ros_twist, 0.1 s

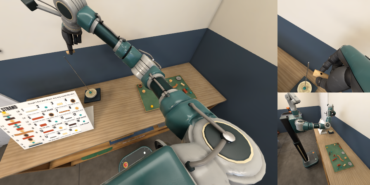R 668 64 430, -3 38 -93, 100 7 0, 4, tips 16 33 125, 16 60 126, 7 44 68, -10 41 61, -21 40 55. Base. Head -28 55. Camera 119 -36 687, 51 -27 -82, -46 -89 0

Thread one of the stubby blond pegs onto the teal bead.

twist: {linear: {x: 0.081, y: 0.120, z: -0.058}, angular: {x: 0.01, y: 0.02, z: 0.18}}
gripper: {position: 0.000}
thumb: {thumb_x: 0.000, thumb_y: 0.000, thumb_z: 0.000}
index: {index_x: 0.000, index_y: 0.000, index_z: 0.000}
middle: {middle_x: 0.000, middle_y: 0.000, middle_z: 0.000}
ring: {ring_x: 0.000, ring_y: 0.000, ring_z: 0.000}
little: {little_x: 0.000, little_y: 0.000, little_z: 0.000}
cmd_vel: {linear: {x: 0.000, y: 0.000}, angular: {z: 0.00}}
head: {pan: 0.00, tilt: 0.00}
